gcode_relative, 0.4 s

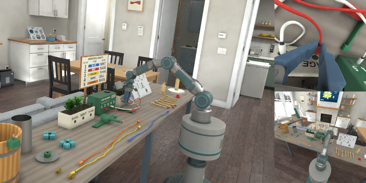R 712 35 48, 4 17 -98, -4 98 17, 10. Base. Camera -354 2008 743, 42 -87 -25, -88 -46 11

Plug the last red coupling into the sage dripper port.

G91 G1 X11.0 Y-0.4 Z0.9 A0.0 B0.0 C0.0 S0.0
